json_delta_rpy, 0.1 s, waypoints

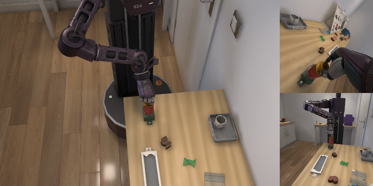R 471 -103 126, -1 0 -100, 100 2 -1, 12, tips 12 23 104, 13 57 105, 5 37 59, -8 34 53, -18 32 48. Base. Camera 1114 -356 1146, -55 18 -81, 33 94 -1

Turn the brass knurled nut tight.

{"arm": {"position": {"x": 0.6, "y": 1.3, "z": -0.5}, "rotation": {"roll": 0.0, "pitch": 0.1, "yaw": -29.0}, "grip": 0.00, "thumb": {"thumb_x": 3.0, "thumb_y": 18.0, "thumb_z": -5.0}, "index": {"index_x": 3.0, "index_y": -19.0, "index_z": -6.0}, "middle": {"middle_x": 0.1, "middle_y": 0.0, "middle_z": -2.1}, "ring": {"ring_x": 0.0, "ring_y": 0.0, "ring_z": -1.4}, "little": {"little_x": 1.0, "little_y": 0.0, "little_z": -2.0}}, "base": {"forward": 0.1, "left": 0.0, "turn_left": 0.0}}
